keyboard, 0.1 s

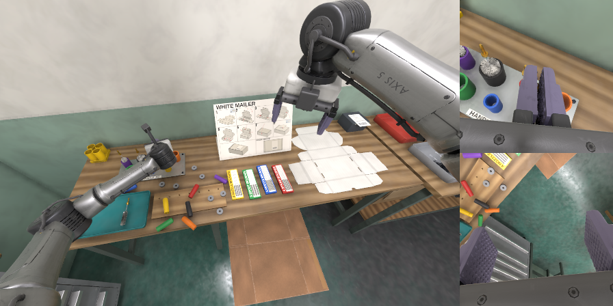R 161 248 313, 0 100 0, 91 0 -42, 94. L -329 540 514, -51 41 76, 85 9 52, 4. Camera 740, 0 76 65, 100 0 0

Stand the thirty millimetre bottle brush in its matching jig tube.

L> d10 r3 w15 i6 j2 x4
